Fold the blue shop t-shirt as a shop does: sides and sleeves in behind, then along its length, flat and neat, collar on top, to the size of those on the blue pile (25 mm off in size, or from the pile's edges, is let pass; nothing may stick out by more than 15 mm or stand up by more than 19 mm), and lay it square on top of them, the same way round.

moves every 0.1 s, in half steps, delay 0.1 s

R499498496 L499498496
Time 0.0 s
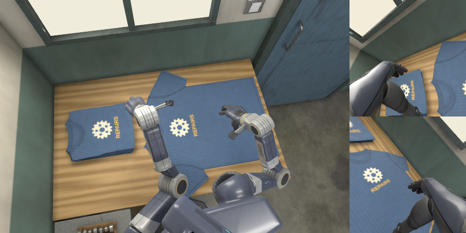C567 R566765358500600500451500587096t515488623i521606624m504606625r487607622l472604602e613773301 L469746361500600500549500413096t515512623i521394624m504394625r487393622l472396602e502749288

B499497497
R499498498 B497488489
B493477478
L510498499 B490466468
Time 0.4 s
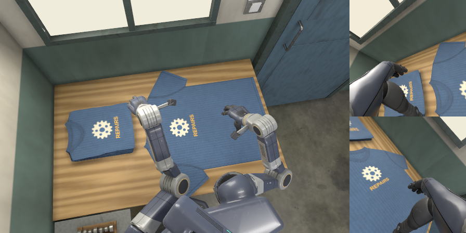C567 R571765358501600500453501588096t515488623i521606624m504606625r487607622l472604602e616773300 L474746362501600500547499412096t515512623i521394624m504394625r487393622l472396602e505749288

B487458460
B485451454
B483448450
B483447449
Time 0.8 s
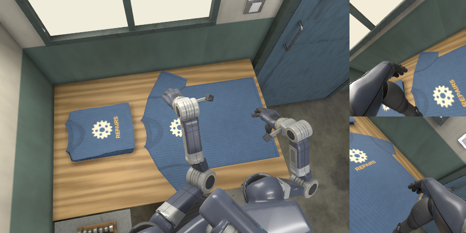C567 R607765354500600500464500593096t515488623i521606624m504606625r487607622l472604602e641773291 L512746371500600500535500407096t515512623i521394624m504394625r487393622l472396602e530749293

B483449451
B485453455
B487459461
B490468469
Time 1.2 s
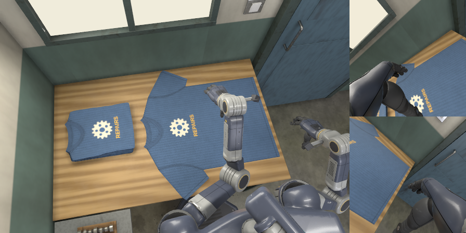C567 R650765342500600500480500598096t515488623i521606624m504606625r487607622l472604602e677773273 L559745374499600500520500402096t515512623i521394624m504394625r487393622l472396602e567749294

B493478478
B497489489
hold
hold
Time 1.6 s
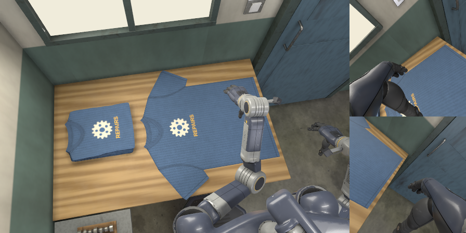C567 R660765338500600500484500599096t515488623i521606624m504606625r487607622l472604602e685773268 L571745373500600500516500401096t515512623i521394624m504394625r487393622l472396602e576749294

hold
hold
hold
hold
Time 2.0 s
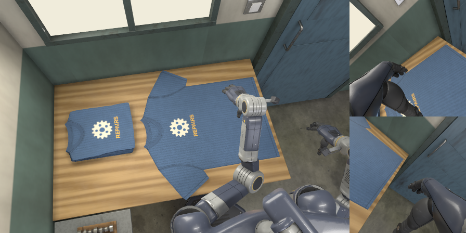C567 R660765338500600500484500599096t515488623i521606624m504606625r487607622l472604602e684773268 L570746373500600500516500401096t515512623i521394624m504394625r487393622l472396602e576749293

hold
hold
R496500499t500505501i500495501m500494500r500494500l500496502 L493500496t500495501i500505501m500506500r500506500l500504502
R496502501t500512501i500488501m500488500r500488500l500491505 L488502493t500489501i500512501m500512500r500512500l500509505
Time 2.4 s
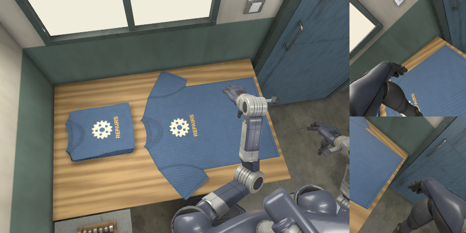C567 R660765338500600500484500599096t515488623i521605624m504606625r487606622l472604602e684773268 L570746373500600500516500401096t515512623i521395624m504394625r487393622l472396602e576749293

R491506504t500511501i500487501m500488500r500488500 L479504489t500488501i500513501m500512500r500512500
R486508508t500513500i500489500m500488500r500488500l500494503 L465506486t500487500i500512500m500512500r500512500l500506503
R480512511m500493500r500494500l501493503 L452512482t500489500i500510500m500511500r500511500l501509503
R477516514t500510500i500496500m500497500r500494500l501494502 L443516478t500490500i500504500m500503500r500506500l501507502
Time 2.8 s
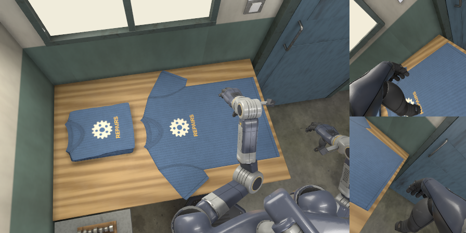C567 R658767340500600500484500599072t515503624i521590626m504591625r488591622l472595607e684774269 L564747371500600500516500401072t515497624i521411626m504409625r488409622l472405607e575751293

R473520515t500503500m500497500r500497500l500498501 L433520472t500497500i500502500m500502500l500501500
R472524518t500507500i500497500r500496500l500496501 L424524470t500492500i500504500m500502500r500502500l500502500e490528501
R470528520t501521498i500489500m500493500r500497500 L417532468t501481498i500511499m500507499e488530501
R469530523t500504500i500499500m500499500 L415536466t500496500i500502500m500501500l500503501e483532505
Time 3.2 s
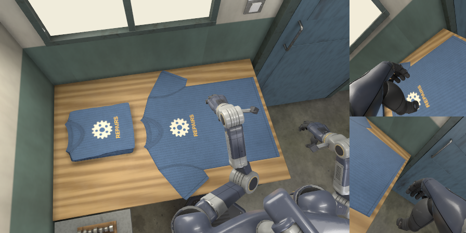C567 R652772344500600499484500599060t515511624i521586626m504587625r488586622l472589609e682776272 L549752366500600500516500401058t515488624i521416626m504414625r488414622l472411609e573757293

R470532520t500494500i500500499m500498500 L417538466t500507500i500497500m500501500e481532505
R472534520i500503500 L419540467e479532506
R472534520 L421544467e477532506
R473534517 L424546468e476532504
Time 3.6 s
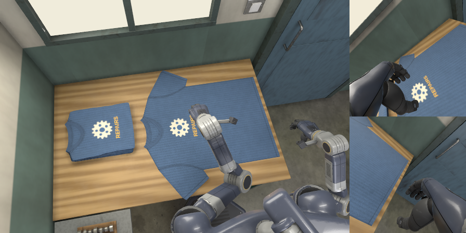C567 R646780349500600499484501599059t515510624i521584625m504584625r488585622l473587610e679781274 L531761359500600500516500401058t515489624i521416625m504416625r488415622l472413609e569764294

R475534517 L426548470
R477536516 L428548469
R479538514 L432550468
R481538513 L434552470
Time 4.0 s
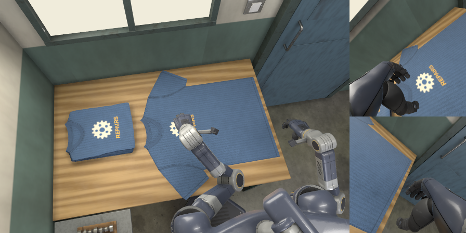C567 R641788353500600499484501599060t515509624i521584626m504584625r488585622l473587610e675785275 L515772352500600500516500401060t515490624i521416625m504416625r488415622l472413609e563771295

R483538513 L435554471
R483538513e484516494 L437556471e476530496
R484538510 L441558470
R486540510 L443560471
